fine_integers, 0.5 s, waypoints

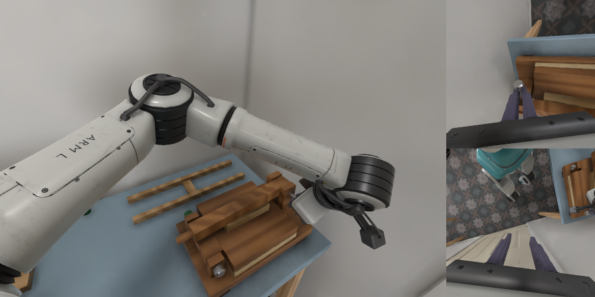R 330 -266 327, 0 0 -100, 83 56 0, 50. L 554 38 124, 52 28 -81, -80 49 -35, 9. Base. Camera 148 41 529, 73 38 -56, 47 -89 0
32993,-26577,32725,14745,27722,19,5004,55416,3849,12429,-13337,21297,-545,894,0,0,0

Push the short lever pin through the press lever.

32977,-26647,32714,14690,27782,14,5004,55415,3784,12426,-13352,21345,-602,2394,-13,-2,-1
